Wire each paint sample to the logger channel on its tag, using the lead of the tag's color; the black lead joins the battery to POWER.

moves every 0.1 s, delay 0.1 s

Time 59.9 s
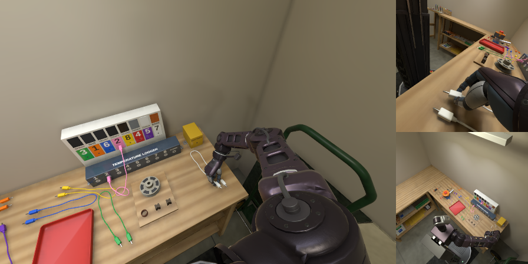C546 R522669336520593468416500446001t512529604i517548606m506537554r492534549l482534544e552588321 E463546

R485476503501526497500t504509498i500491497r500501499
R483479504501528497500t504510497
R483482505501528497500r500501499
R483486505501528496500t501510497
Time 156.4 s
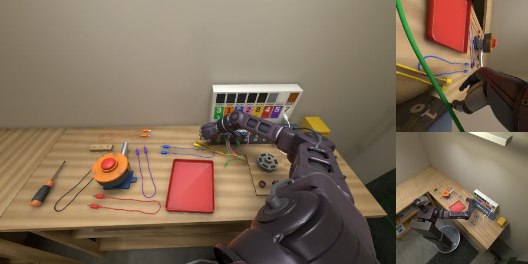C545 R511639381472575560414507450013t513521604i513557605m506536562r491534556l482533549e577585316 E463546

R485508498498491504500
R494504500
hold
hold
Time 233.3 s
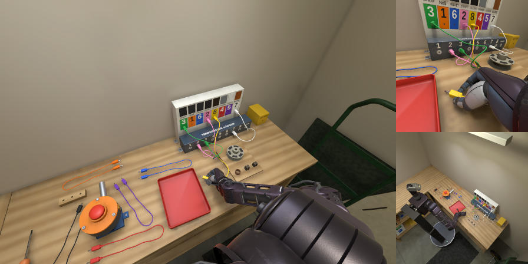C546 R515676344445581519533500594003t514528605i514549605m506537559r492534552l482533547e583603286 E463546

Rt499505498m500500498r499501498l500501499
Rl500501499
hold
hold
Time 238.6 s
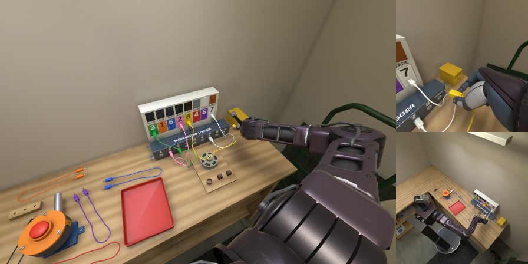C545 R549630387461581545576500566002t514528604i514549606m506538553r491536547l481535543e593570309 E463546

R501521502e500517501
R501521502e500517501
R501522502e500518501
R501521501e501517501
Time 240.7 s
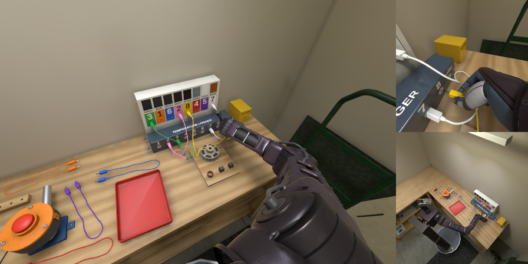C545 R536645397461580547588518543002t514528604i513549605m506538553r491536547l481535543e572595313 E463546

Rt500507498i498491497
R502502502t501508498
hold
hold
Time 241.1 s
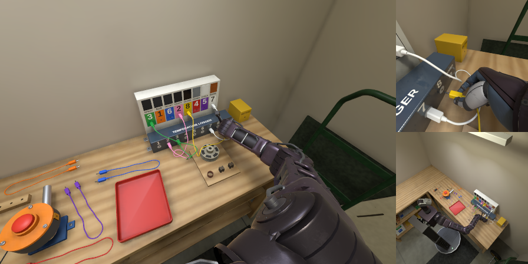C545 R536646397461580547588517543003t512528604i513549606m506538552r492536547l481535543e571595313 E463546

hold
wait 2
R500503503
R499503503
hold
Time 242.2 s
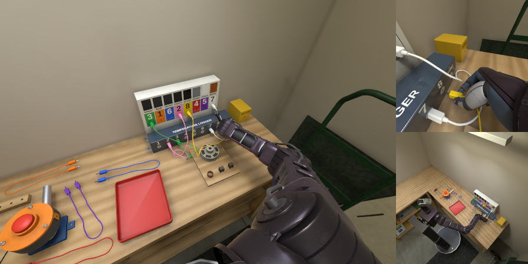C545 R535646398463579548590517541002t512528605i513549606m506538552r492536547l481535543e569596314 E463546

R500502505500502500500
R500502505
R499502505
R499503504
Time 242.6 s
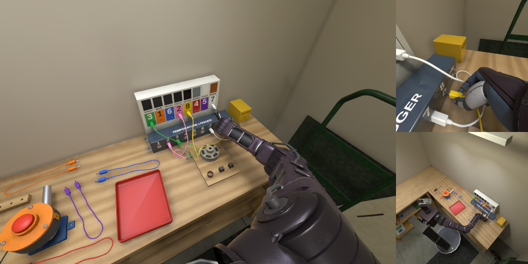C545 R535646399464579549591517538003t512528605i513549606m506538552r492536547l481535543e567596314 E463546

R499503504
hold
hold
Rt502512497i502488496
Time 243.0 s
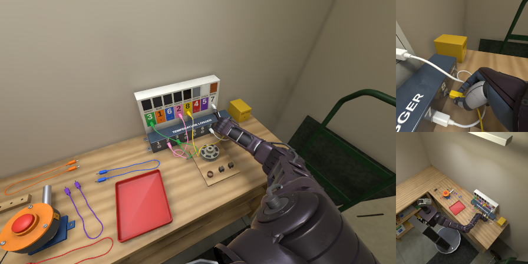C545 R534646400464579549591517538002t512528604i513549606m506538552r492536547l481535543e566596315 E463546

Rt502514496i503486495
Rt502515495i503484494
Rt502517494i503482493
Rt502519492i502480491
R499502505t504528486i504471484m500500501r500500501
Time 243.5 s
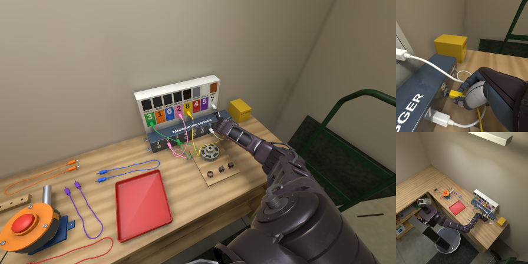C545 R534646400464579549591517538001t512529604i515549606m506538552r492536547l481535543e566596315 E463546

R495502508t506533481i503466478
R493502510t506533481i504465477
R494502510i507465478r500500499
R495502508
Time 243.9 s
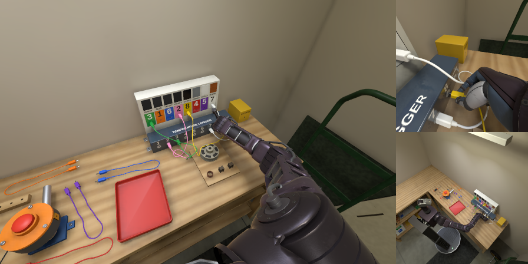C545 R533646402464579549591517538000t509531604i514549606m506538553r492536548l481535543e564597316 E463546

hold
hold
hold
R498503504
R500504503
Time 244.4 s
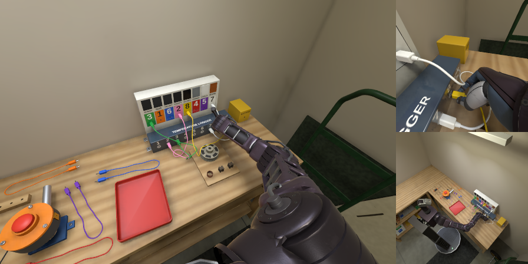C545 R532646403465580549591517538000t507532603i513550606m506538553r492536547l481535543e562597317 E463546

R500504503
R500504502
R500503502
hold
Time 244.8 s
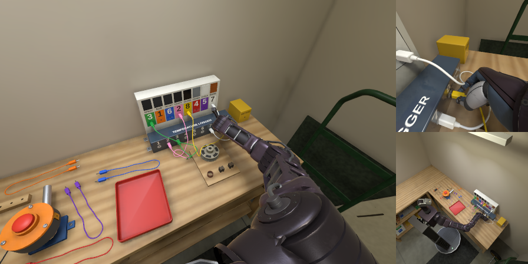C545 R533646402464579549591517538000t508532603i513550606m506538553r492536547l481535543e563597316 E463546

hold
R500503502t508530484i507467480r500500501l500500501
R501503502t507516493i504480491m499499504r500500503l501499502
R501503501t505499500i500498498m500498505r500498506l501499504
Rt504494501i499505500m500499505r500498507l501499506
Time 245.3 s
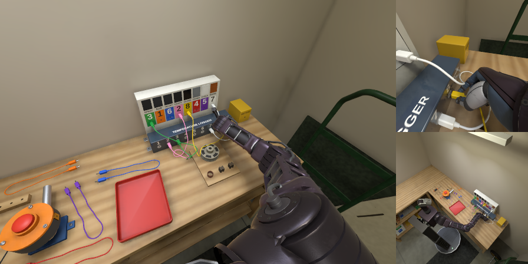C545 R533646402464579549591517538001t509530604i513549606m505537555r492536549l482534544e564597316 E463546

R502504498t504494501i499506500l500499505e507498498
R504505495t503495501m500500502
R506505492t501498500i500502500m500500502r500500501
R506504492i500499500
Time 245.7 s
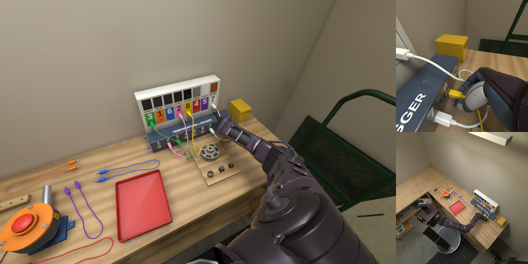C545 R534646400464579549591517538009t513524605i512555605m506536559r492534555l482533550e566596315 E463546

Ri500499500m499500502
R502503500
Rt499500500
Rm500501501
hold
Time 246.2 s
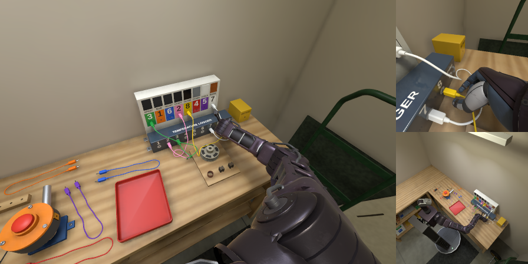C545 R535647398464579549591517538008t513524604i513555605m505536562r492534555l482533550e569596314 E463546

Rt500504500i501495500
R501502501
Rt500504500i500494500
Rt500504500i500494500
Rt500504500i501494500
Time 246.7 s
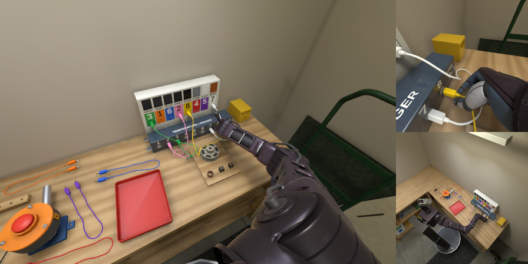C545 R535647398464579549591517538003t513528604i513550606m505537562r492534555l482533550e569596314 E463546

Rt500504500i501494499
R500502502i500498499
Rt501505498i501493497
Rt501512496i502486495m500500497r500500498l501501498
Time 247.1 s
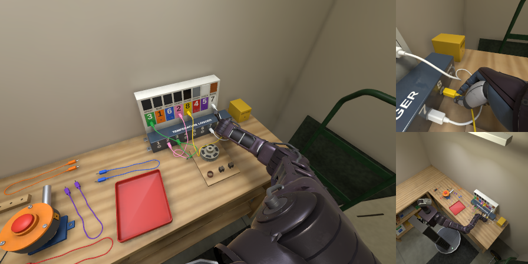C545 R535647398464579549591517538000t513530605i514546606m505537562r492534555l482533550e569596314 E463546

Rt502516494i504481493
Rr500500497
Rt502516494i504482492m500500497l500500498
Rt502517494i504481492r500500498
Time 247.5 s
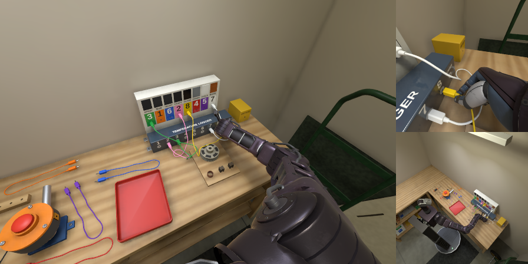C545 R535647398464579549591517538000t512531604i514544606m505537559r492534552l482534547e568596314 E463546

Rt502518493i504481491m500500497r500500498l500500498
Rm500500497r500500498l500500498
Rt502519493i504480491r500500498
R498501504t502516494i503483493m500500498r500500498l500501498
R496501508t503517493i504481491m500500498r500501498
R493501511t503518493i504480491m500501498
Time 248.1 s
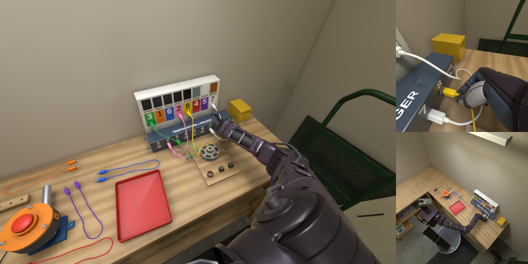C545 R535647398464580549591517538000t512532604i514543606m505537555r492534549l482534544e568596314 E463546

R492500513r500501499l500501499
R491500513
R492501513
Rr499501499
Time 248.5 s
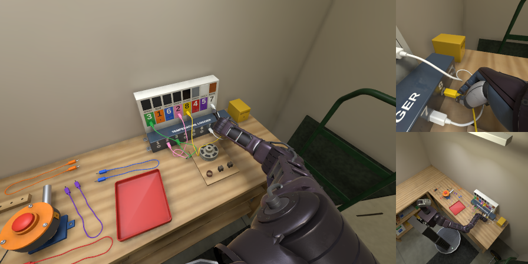C545 R534647400465580549591517538000t510533604i514544606m505538553r492535548l482535543e565596317 E463546

hold
hold
R490503514
R489504516
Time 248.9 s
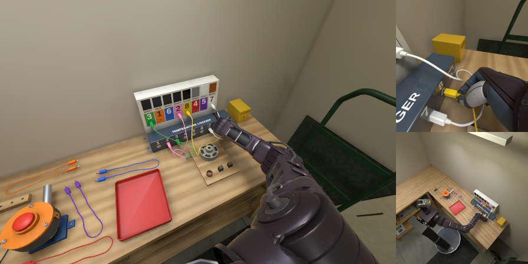C545 R534647401465580548591517537000t509533604i514544606m505538553r491536547l482535543e564596317 E463546

hold
R491500512
hold
hold
R489500515
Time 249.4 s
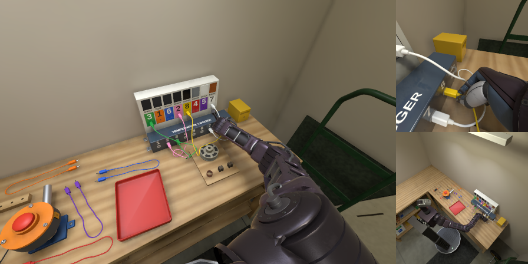C545 R533647401466580548591517537000t509534604i514544606m505538553r491536547l482535543e563597318 E463546

R487500518
R486499518
R488500517
R493501511
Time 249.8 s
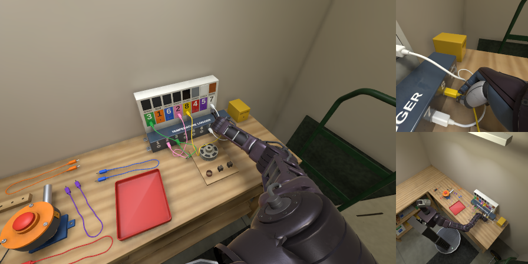C545 R532647402466581548592517537000t509534604i514544606m505538553r491536547l482535543e561597319 E463546

R498501505
R500501503
R500501502
hold
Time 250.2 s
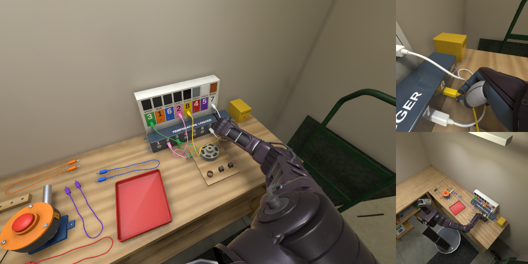C545 R534647400465580549591517538000t510534604i514544606m505538553r491536547l482535543e565597315 E463546

hold
R499502503
R499503502t503510496i502487495m500499502r500500501l500500501
Rt502498499i500502499m500498506r500499503l501498504
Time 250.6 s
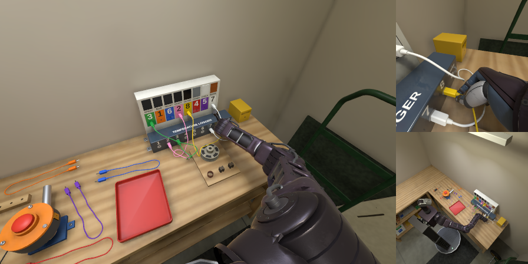C545 R534648399464579549591517538000t511534604i514544606m505538553r491536547l482535543e566597315 E463546

R501501501t502489501i499512500m500500506r501498507
R504492496500499500500t502488501i499514500m500500507r500499504l500499503
R506482489500497500500i499513499r500500502
R498478484500490499500t500496500i499505500r500500502l500500501e529482495
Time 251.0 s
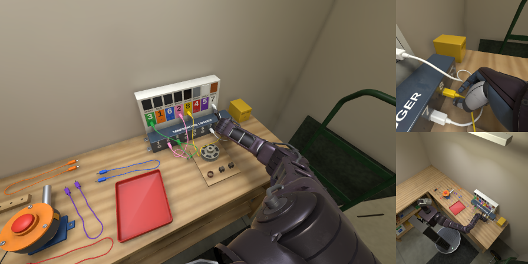C545 R535645398464579549590517539010t513523605i513555606m505537561r492534553l482534547e569596314 E463546

R488478481501482499500i500501500l500500501
R478480481501476498500i500499500l500500501
R473482481501473498500r500500502l500500501
R471483482501472498500i500499500r500500501
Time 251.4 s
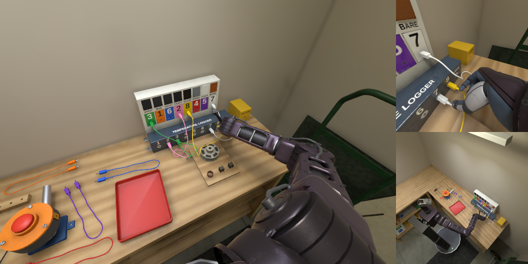C545 R528635389454579539577514562013t513521604i513558605m505537562r492534554l481534548e579588312 E463546

R469483482502472498500l501500501
R464485480502473498500l501499502
R459488478502474499500l500500501
R455493477502478499500l500500501
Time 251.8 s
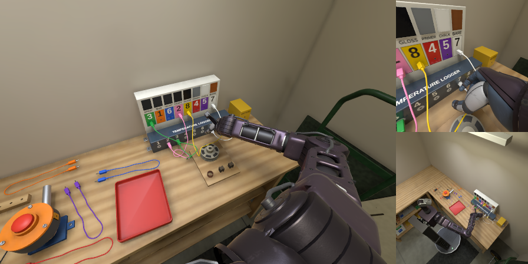C545 R514628380445580522548510587013t513521604i513557605m505537562r492534555l482533550e584582312 E463546

R453498477501481500500e480514508
R452500478501484500500e475518508
R451501478501484500500
R451502478502485500500
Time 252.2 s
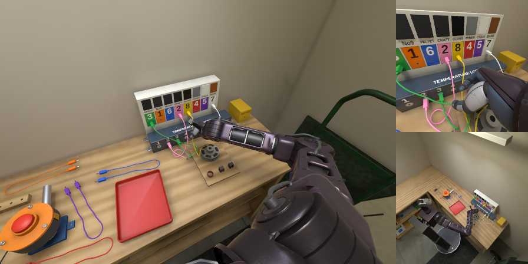C545 R494626370441581509524507597013t513521604i513557605m505537562r492534555l482533550e579586314 E463546

R451502477501485500500
R451501477501485500500
R452502477501485500500
R452502478502485501500e458516508
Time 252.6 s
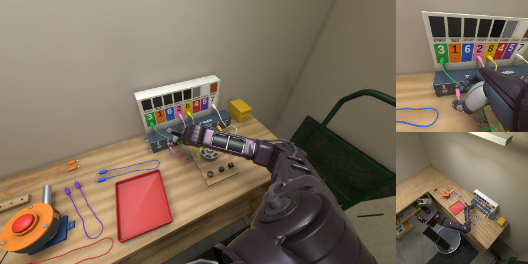C545 R473626360441581498503505600013t513521604i513557605m505537562r492534555l482533550e568593317 E463546

R451502477502485501500e455514507
R451502477501485501500e452513505
R452504478501486500500e450512503
R452509479501487500500e448512500
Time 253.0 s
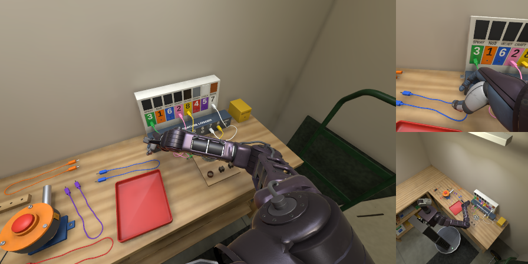C545 R452626349442581487481503598013t513521604i513557605m505537562r492534555l482533550e554598319 E463546

R452515481501489501500e446512496
R453521483501492501500
R455526486501494500500
R457530487500496500500
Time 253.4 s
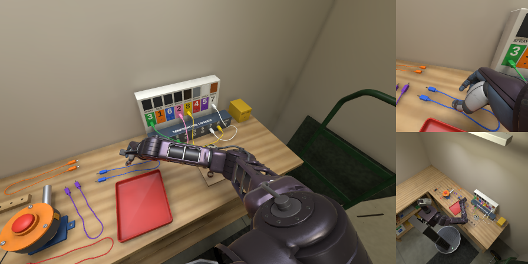C545 R432633341444581480468501595013t513521604i513557605m505537562r492534555l482533550e537602318 E463546

R459531489500497501500
R466528491500498501500
R475522493500498500500
R488513497
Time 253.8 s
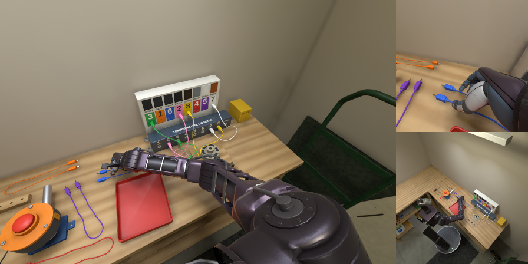C545 R416644337445581477463501593013t513521604i513557605m505537562r492534555l482533550e520605313 E463546

R497505499
R501502500
hold
hold
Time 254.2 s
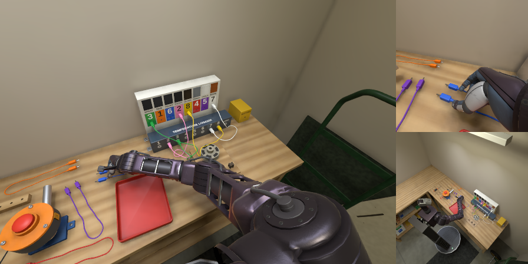C545 R413646336446581477462501593013t513521604i513557605m505537562r492534555l482533550e515605311 E463546

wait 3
R503500500
R503499500
R502500500
hold
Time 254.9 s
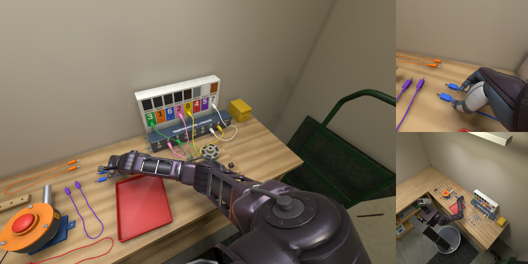C545 R414646336445581477463501593013t513521604i513557605m505537562r492534555l482533550e516605311 E463546

hold
hold
R496507498501500500500
R490513495
R488514494
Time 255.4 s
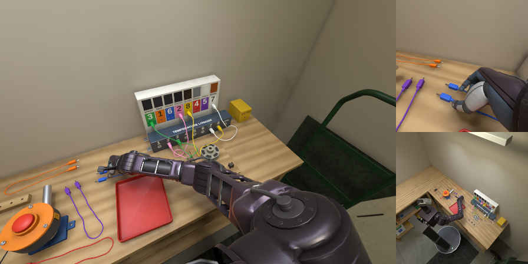C545 R413647336445581478463500593013t513521604i513557605m505537562r492534555l482533550e515606310 E463546

R490513495
R492512496501501500500
R494510497
R497506498
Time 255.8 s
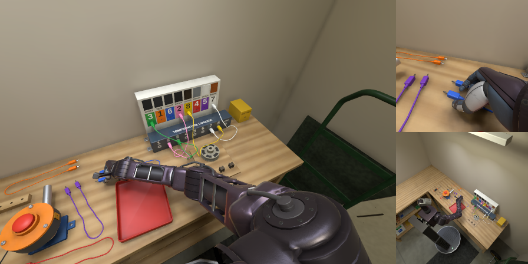C545 R408652334445581479463500593013t513521604i513557605m505537562r492534555l482533550e509606306 E463546

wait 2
Rt499500500
hold
Rt499504500i500495500
hold
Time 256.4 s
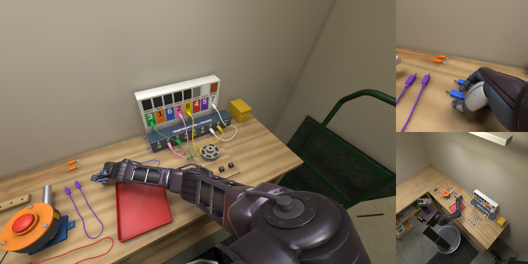C545 R406653333445581479463499593012t513522604i513557605m505537562r492534555l482533550e507606305 E463546

R502502500t499504500i500495500
Rt499505500i500495500
Ri500495500
Rt499505500i501495500
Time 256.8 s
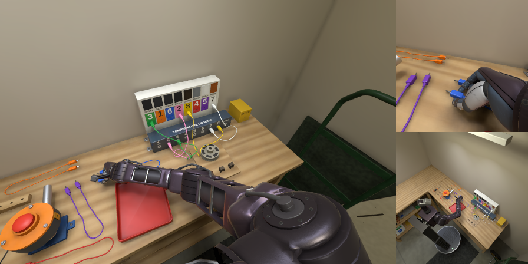C545 R406653333445581479463499593006t514525605i513552606m505537562r492534555l482533550e507606305 E463546

Ri501495500
Rt499506498i501495498l500500499
Rt499510496i501491496m500500498r500500498l500500498
Rt500514495i502488495m500500497
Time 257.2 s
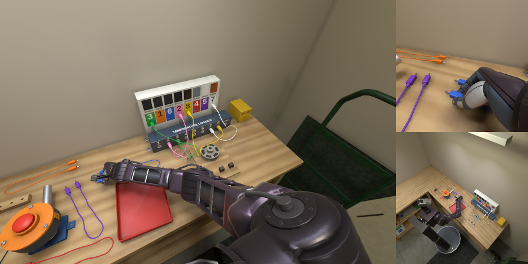C545 R406653333445581479463499593003t514526605i514549606m505537562r492534555l482533550e507606305 E463546

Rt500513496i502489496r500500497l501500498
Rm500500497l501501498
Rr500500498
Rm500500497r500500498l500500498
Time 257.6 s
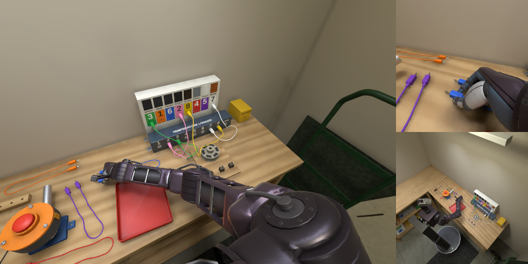C545 R407653333445581479463499593002t514527604i514548605m505537558r492534552l482534547e507606305 E463546

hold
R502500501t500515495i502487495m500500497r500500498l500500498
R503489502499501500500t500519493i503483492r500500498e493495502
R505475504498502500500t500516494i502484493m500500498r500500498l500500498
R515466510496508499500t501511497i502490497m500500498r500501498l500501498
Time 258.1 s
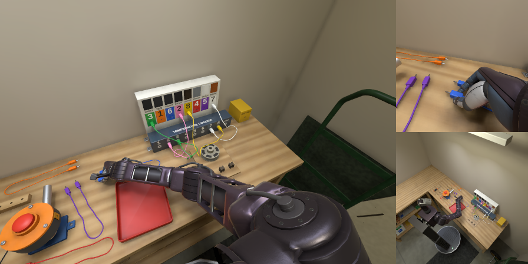C545 R407650333445581479464500593002t513528604i513548605m505537555r492534549l482534545e508606306 E463546

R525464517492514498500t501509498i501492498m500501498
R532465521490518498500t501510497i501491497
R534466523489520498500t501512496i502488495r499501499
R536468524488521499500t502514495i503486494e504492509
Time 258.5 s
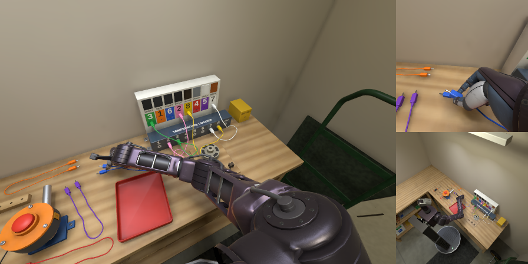C545 R417635340443580481484511598003t513528605i513549606m505538553r492535548l482535543e515604312 E463546

R537471525487522500500t502516495i503485494r500501499e503491510
R537477525487522501500t502517494i503483493e504489511
R537483525487522502500t502519493i502481492r500501500e507484515
R537489525487523503500i501481491e511480518
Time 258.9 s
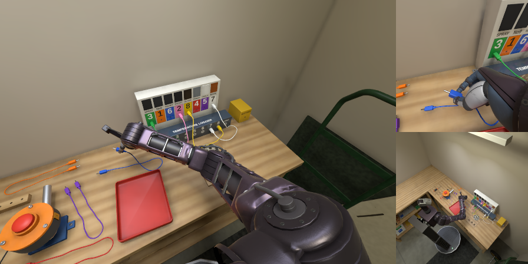C545 R431624351438577486514529595002t513528604i517548606m505538553r492536547l482535543e522601317 E463546

R537494524487523503500t503513495i498487494e514477520
R537495524487523504500t504508498i500492497e515477519
R536496523488522506500i501492497e515479515
R537496524489522507500e516480512
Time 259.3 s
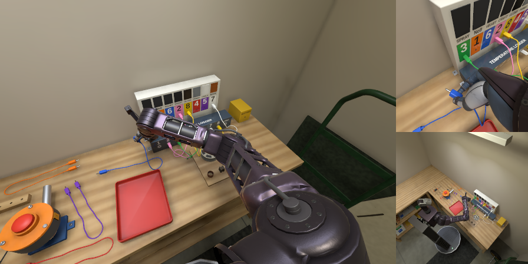C545 R446620361430571494541546578003t515527605i513548605m505538553r492536547l482535543e533593325 E463546

R538497525489523507500t500509497e518478511
R541498527490522508500e521477510
R544499528491522509500e523481507
R545501529492521509500e522490501
